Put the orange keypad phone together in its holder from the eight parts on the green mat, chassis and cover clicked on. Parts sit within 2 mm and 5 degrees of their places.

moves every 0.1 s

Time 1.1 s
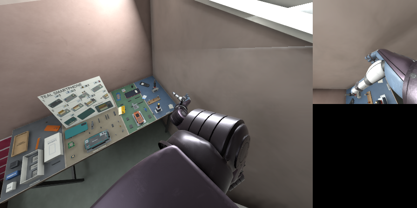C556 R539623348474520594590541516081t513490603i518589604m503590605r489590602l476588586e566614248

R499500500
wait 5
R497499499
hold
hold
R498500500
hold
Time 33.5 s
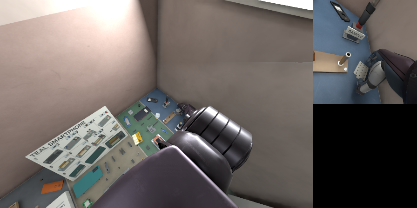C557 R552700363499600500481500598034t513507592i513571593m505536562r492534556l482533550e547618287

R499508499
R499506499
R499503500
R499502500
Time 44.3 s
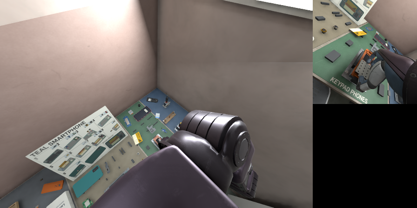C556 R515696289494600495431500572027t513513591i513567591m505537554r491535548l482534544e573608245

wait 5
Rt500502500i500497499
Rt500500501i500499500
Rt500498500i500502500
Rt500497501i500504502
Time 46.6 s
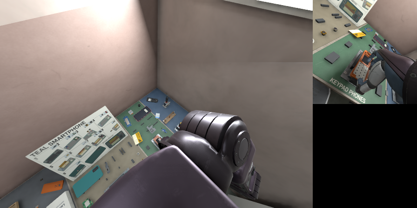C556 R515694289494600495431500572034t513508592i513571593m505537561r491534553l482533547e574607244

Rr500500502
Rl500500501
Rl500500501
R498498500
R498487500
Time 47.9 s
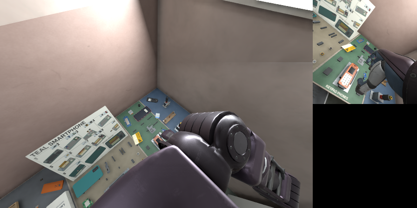C556 R515660289495600495431500572034t513508592i513571593m505537562r491534555l482533550e586593241

Re502498500
hold
hold
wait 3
R498501500
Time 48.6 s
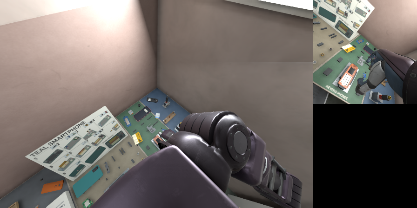C556 R515659289494600495431500572034t513508592i513571593m505537562r491534555l482533550e587593241

hold
hold
hold
B501502502
B502509507
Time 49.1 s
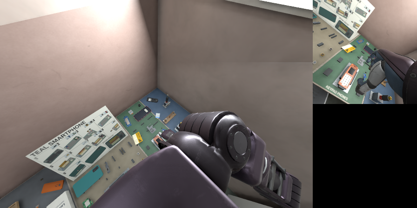C556 R514659289494600495431500572034t513508592i513571593m505537562r491534555l482533550e586593241

B505519515
B507529523
B510538530
B511547536
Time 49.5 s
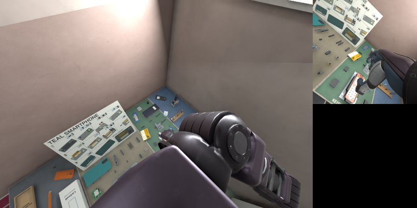C557 R514659288494600495431500572034t513508592i513571593m505537562r491534555l482533550e588593240

B513555542
R499500500 B514561547
B514564550
B515567553
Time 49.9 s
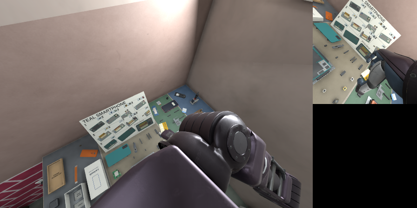C557 R515659288495600495431500572034t513508592i513571593m505537562r491534555l482533550e590593240

B515567553
B515567553
B514565551
B514562549
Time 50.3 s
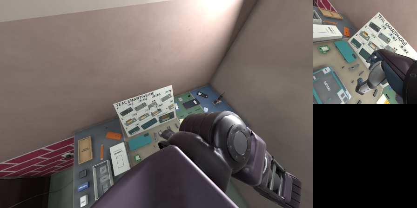C556 R515659289495600495431500572034t513508592i513571593m505537562r491534555l482533550e590593241

B513557544
B511550539
B510542533
B508533526
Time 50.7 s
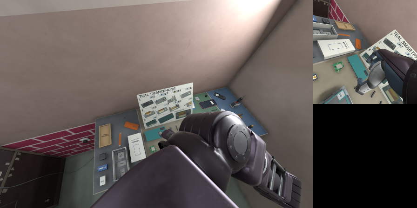C556 R515659289495600495431500572034t513508592i513571593m505537562r491534555l482533550e590593242

B506524519
B504514511
hold
hold
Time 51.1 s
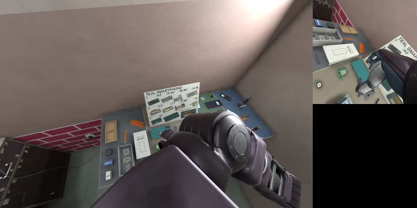C556 R515659289495600495431500572034t513508592i513571593m505537562r491534555l482533550e587593241

hold
hold
hold
hold
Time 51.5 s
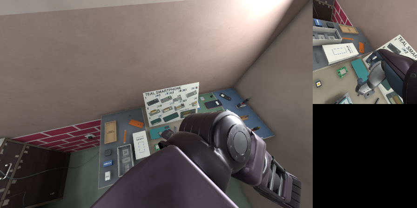C556 R515659289494600495431500572034t513508592i513571593m505537562r491534555l482533550e587593241

hold
hold
hold
R499501500
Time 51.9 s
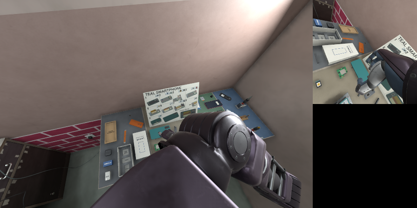C556 R515659289494600495431500572034t513508592i513571593m505537562r491534555l482533550e586593241

R498506500e500506500
R498513500e500514500
R498521500e500520500
R499526500e499523501
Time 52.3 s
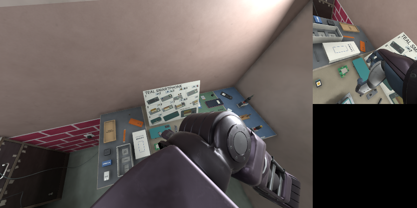C556 R515660289495600495431500572034t513508592i513571593m505537562r491534555l482533550e586592241

R499526500e499523501
R498523500e500522500
R498521500e500521500
R498520500e501521501
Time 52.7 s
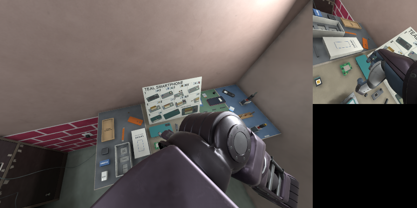C556 R515661289494600495431500572034t513508592i513571593m505537562r491534555l482533550e586593241

R499522500e501522501
R499523500e501522500
R499522500e500522500
R499518500e501520500
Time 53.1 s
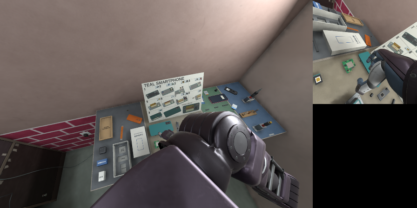C556 R515661289494600495431500572034t513508592i513571593m505537562r491534555l482533550e586592241

R499512500e502516501
hold
hold
hold
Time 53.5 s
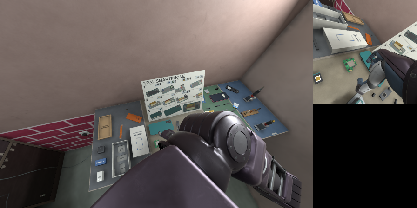C556 R515659289494600495431500572034t513508592i513571593m505537562r491534555l482533550e587593241

hold
R498501500
Rt500502499i500498499
R497494503t501512498i501488499
R495485509501501500500t501512498
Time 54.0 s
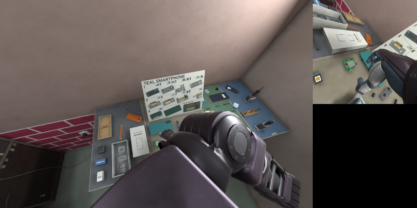C556 R514659289495600495431500572029t513510592i513568592m505537562r491534555l482533550e587593241

R491485524504503501500i501489500
R486494540507504502500t501508499i501494499
R476501543511506505500t500501500i500499499
R465504534516508507500t499498499i500497498m500500499r500500498l500500499
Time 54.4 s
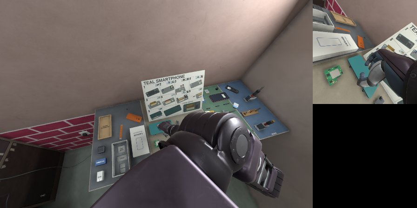C556 R509655303491599504435491576012t514522590i514557591m505537562r491534555l482533550e582600246

R455506521517511509500t500499500i500498500m500500501r501500500l501500500e449536474
R450507515515513511500t500502500e444532475
R449508520509514511500m500500501r500500501l500500501e447531495
R452508530503513508500t500501500i500499500e454529519
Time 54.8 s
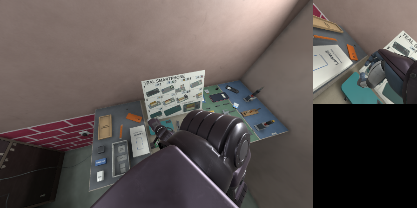C556 R490658312480595526452468581012t514522590i514555591m505536563r492534555l482533550e561614239

R455508537499512506500i500500501e460527536
R457508539497512505500t500501500i500498500e460522541
R456508539496513505500t501504499i501496499m500500498r500500498l501501498e460518546
R456507538495512503500t500502500i500500499m500501500r500499500l501500500e460512550
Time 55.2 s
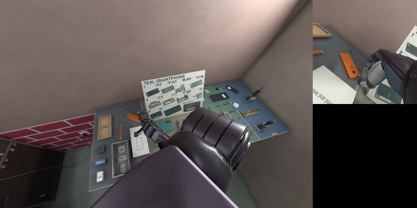C556 R473661327477594527469467589010t514523590i515554592m505536562r492534555l482533550e544623255

R456507539491512498500m500500501e456506561
R455508541485511492500m500500501r500500501l500500501e449498571
R456508541482510487500e442487575
R457507540482508486500e435478565
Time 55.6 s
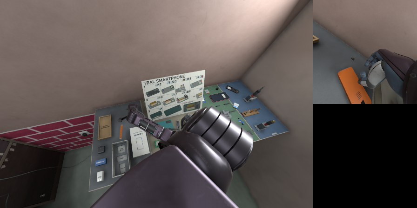C556 R455665343489599512482486597009t514524590i515555591m505537563r492534555l482533550e524623281

R466507530487506489500e444477542
R477509518493504494500
R489508508
hold
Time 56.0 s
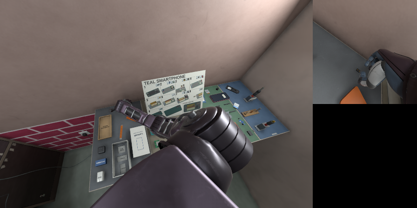C557 R446668352500600500488500599009t514524590i515555591m505537563r492534555l482533550e507616293

R500500499500500500500
hold
hold
hold
hold
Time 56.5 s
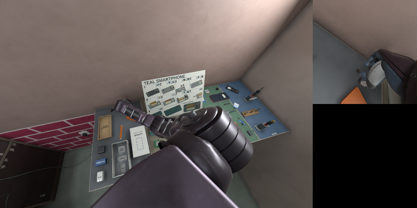C557 R446669352500600500488500599009t514524590i515555591m505537563r492534555l482533550e507616293

hold
hold
hold
R501499499
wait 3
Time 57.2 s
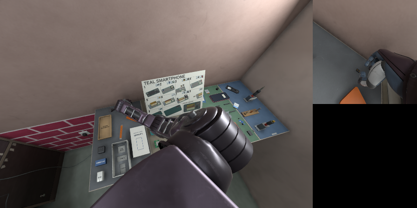C557 R446668352500600500488500599009t514524590i515555591m505537563r492534555l482533550e507616293

R499507501
R499513502
R499515501
R499512500
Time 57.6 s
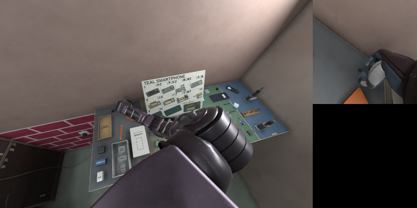C557 R446673353500600500488500599009t514524590i515555591m505537563r492534555l482533550e506615293

R500508499
R500505499
R500504499
R499503499
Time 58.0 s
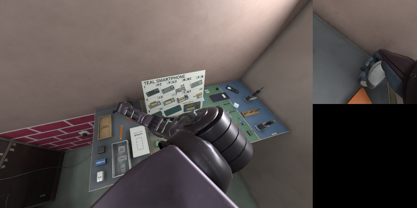C557 R446676353500600500488500599009t514524590i515555591m505537563r492534555l482533550e505615294

hold
Ri500500501
hold
hold
Ri500501501
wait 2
Rt500505500i500496501
hold
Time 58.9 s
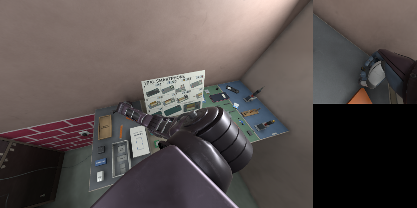C556 R446676353500600500488500599008t514525590i515555591m505537562r492534555l482533550e504615294

Ri500495500
R500502498i501495500
R500502498i501495500
Rt500496500i500495500
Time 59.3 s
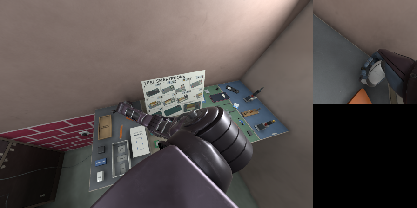C557 R446676353500600500488500599002t514529590i515550591m505536562r492534555l482533550e504615294

Ri500495500
Ri500495500
hold
Ri501496500
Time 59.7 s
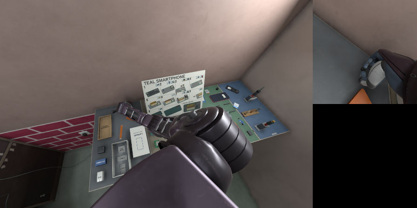C557 R446676353500600500488500599004t514525590i516546591m505536562r492534555l482533550e504615294

Rt500502499i500499499
Rt501505498i501497498m500500498r500500498l500500498
Rm500500497
Rt501504499r500500497
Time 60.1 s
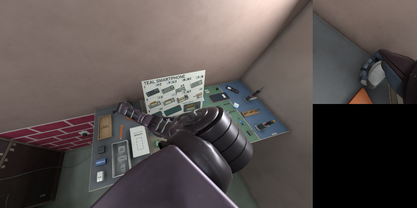C557 R446676353500600500488500599001t514527589i516545590m505537561r492534554l482533549e504615294

Ri500497499m500500497l501500498
Rm500500497r500500498
Ri500496499r500500498l501500498
Rm500500497r500500498l500500498
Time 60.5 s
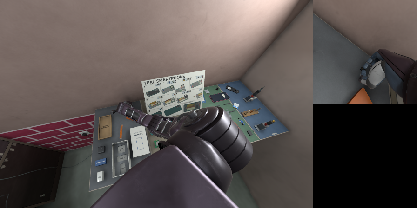C556 R446676353500600500488500599000t515528589i516545591m505537557r492534552l483533547e504615294

hold
Rm500500498r500501498l500501498
hold
R500498499
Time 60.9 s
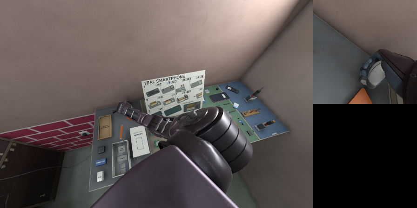C556 R446676353500600500488500599000t515527590i516544591m506537555r492534549l482534545e504615294

R501491497501500500500
R505483495503498502500t500505499i501495498m500501499r500501499l500501499
R515481485511494508500e547516490
R525484473518490514500i501496498e568521476
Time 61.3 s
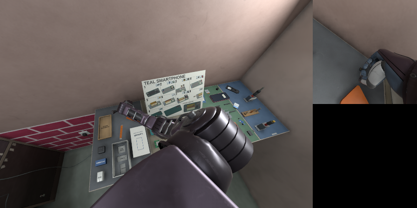C557 R449671351496600506485493599000t515528590i516544592m506537554r492535548l482535544e513618291

R531488463521485515500i501495497
R533488460519482511500
R533488459513479503500
R534488460507477496500
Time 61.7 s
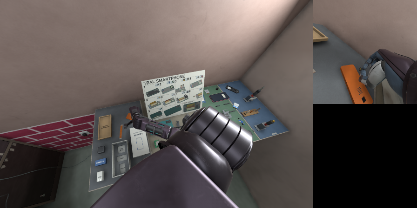C556 R460665337477594527465467588000t514528591i516544592m506538554r492535548l482535543e541622280

R533489462500477491500e558479513
R532489463494478487500e549474525
R528490467487482483500e535472534
R525492470483485482500e521474536
